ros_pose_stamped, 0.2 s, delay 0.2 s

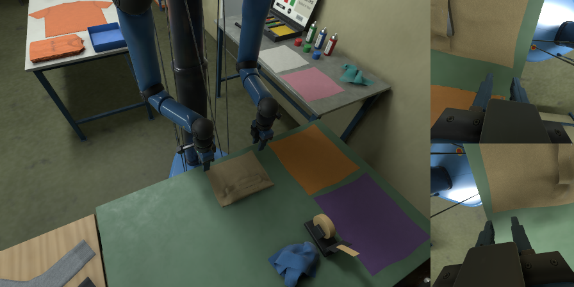R 350 -123 222, -1 1 -100, 100 1 -1, 33. L 351 140 222, 0 0 -100, -100 -1 0, 34. Base. Camera 834 -309 1007, -56 27 -78, 42 91 2
right_pose: {position: {x: 0.3501, y: -0.1232, z: 0.2219}, orientation: {x: -0.704, y: -0.711, z: 0.003, w: 0.007}}
right_gripper: {position: 0.0330}
left_pose: {position: {x: 0.3511, y: 0.1401, z: 0.2217}, orientation: {x: 0.711, y: -0.704, z: 0.001, w: 0.001}}
left_gripper: {position: 0.0336}
base: {forward: 0.0000, left: 0.0000, turn_left: 0.000}

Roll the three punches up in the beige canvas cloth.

right_pose: {position: {x: 0.3490, y: -0.0963, z: 0.1956}, orientation: {x: -0.704, y: -0.711, z: 0.000, w: 0.002}}
right_gripper: {position: 0.0256}
left_pose: {position: {x: 0.3520, y: 0.1117, z: 0.1954}, orientation: {x: 0.711, y: -0.704, z: 0.001, w: 0.001}}
left_gripper: {position: 0.0277}
base: {forward: 0.0000, left: -0.0001, turn_left: 0.000}
